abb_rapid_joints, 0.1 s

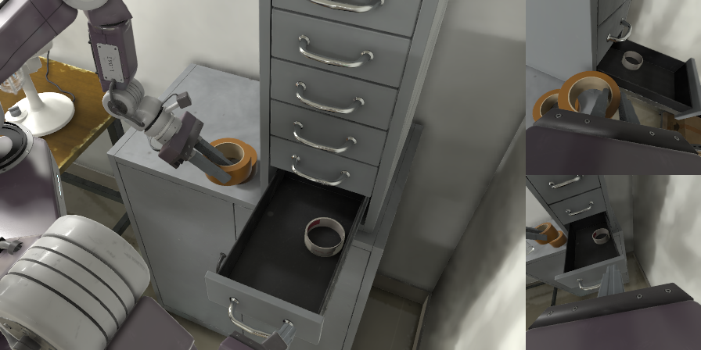R joints 47 45 121 82 52 20, 435 -292 144, 60 50 -62, 63 -78 -2, 0. L joints 8 49 135 139 52 -3, 475 110 102, 62 -43 -66, -57 -82 0, 23. Torso joints 833. Camera 280 -574 871, 26 62 -74, 92 -38 0
T_ROB_R: MoveAbsJ [47.3,44.8,120.9,81.7,52.2,19.8], vmax, fine, tool0;
T_ROB_R: g_MoveTo 0.0;
T_ROB_L: MoveAbsJ [8.0,48.8,134.9,139.3,51.9,-2.9], vmax, fine, tool0;
T_ROB_L: g_MoveTo 22.9;
Set_torso [833.1];

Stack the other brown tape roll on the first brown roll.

T_ROB_R: MoveAbsJ [45.7,52.2,114.5,81.7,51.4,17.9], vmax, fine, tool0;
T_ROB_L: MoveAbsJ [15.8,53.2,126.6,130.0,49.3,0.3], vmax, fine, tool0;
T_ROB_L: g_MoveTo 12.4;
